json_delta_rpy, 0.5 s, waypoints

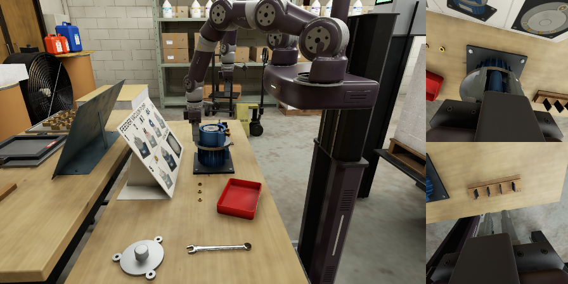R 263 -411 239, 0 0 -100, 1 -100 0, 20. L 417 -99 131, -1 0 -100, 1 -100 0, 40. Base. Camera 373 892 534, -2 -92 -40, -100 3 -1

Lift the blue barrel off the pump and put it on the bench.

{"right": {"position": {"x": -0.2, "y": 0.9, "z": 0.3}, "rotation": {"roll": 0.1, "pitch": 0.3, "yaw": -0.5}, "grip": 0.22}, "left": {"position": {"x": -0.3, "y": 0.0, "z": 0.5}, "rotation": {"roll": 0.1, "pitch": -0.1, "yaw": -0.5}, "grip": 0.00}, "base": {"forward": 0.1, "left": 0.1, "turn_left": 0.0}}
